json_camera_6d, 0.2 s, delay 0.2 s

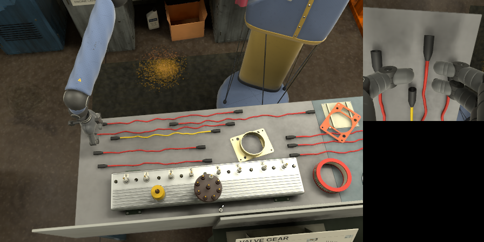R -406 58 1422, 3 41 91, -7 -91 41, 27, tips 0 -26 158, 15 24 160, -15 24 160. Base. Camera 1350, -3 -41 -91
{"arm": {"position": [-0.406, 0.058, 1.422], "rotation": [-0.997, 0.081, 0.001, -0.073, -0.909, 0.411], "gripper": 0.027, "thumb": [0.000, -0.026, 0.158], "index": [0.015, 0.024, 0.160], "middle": [-0.015, 0.024, 0.160]}, "base": [0.000, 0.000, 0.000]}

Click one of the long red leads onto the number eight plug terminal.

{"arm": {"position": [-0.417, 0.061, 1.432], "rotation": [-0.997, 0.081, 0.002, -0.073, -0.909, 0.411], "gripper": 0.022, "thumb": [0.000, -0.022, 0.158], "index": [0.015, 0.019, 0.160], "middle": [-0.015, 0.019, 0.160]}, "base": [0.000, 0.000, 0.000]}
